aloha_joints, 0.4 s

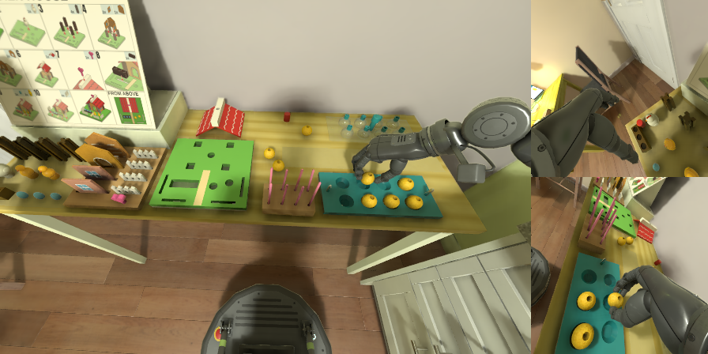R joints 99 74 -88 116 106 -57 -27, 444 -248 848, 0 0 -100, 44 90 0, 25, tips 15 25 124, 24 65 125, 6 66 125, -10 42 61, -21 40 55. L joints 121 84 -91 74 51 -96 67, 417 722 957, 0 0 -100, -8 -100 0, 96, tips 15 12 123, 21 -106 124, 4 -106 125, -13 -107 122, -28 -104 102. Torso joints 170. Base. Camera 163 3 1238, 57 2 -82, 2 -100 0
[2.106, 1.466, -1.592, 1.293, 0.890, -1.674, 1.169, 1.00, 0.015, 0.012, 0.123, 0.021, -0.106, 0.124, 0.004, -0.106, 0.125, -0.013, -0.107, 0.122, -0.028, -0.104, 0.102, 1.732, 1.298, -1.532, 2.016, 1.855, -1.001, -0.477, 0.26, 0.015, 0.025, 0.124, 0.024, 0.065, 0.125, 0.006, 0.066, 0.125, -0.010, 0.042, 0.061, -0.021, 0.040, 0.055, 0.170, 0.000, 0.000, 0.000]

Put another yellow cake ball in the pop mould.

[2.106, 1.466, -1.592, 1.293, 0.890, -1.674, 1.168, 1.00, 0.015, 0.012, 0.123, 0.021, -0.106, 0.124, 0.004, -0.106, 0.125, -0.013, -0.107, 0.122, -0.028, -0.104, 0.102, 1.699, 1.296, -1.545, 2.012, 1.835, -0.967, -0.489, 0.11, 0.016, 0.028, 0.124, 0.023, 0.063, 0.125, 0.006, 0.064, 0.124, -0.010, 0.042, 0.060, -0.021, 0.040, 0.055, 0.170, 0.000, 0.000, 0.000]
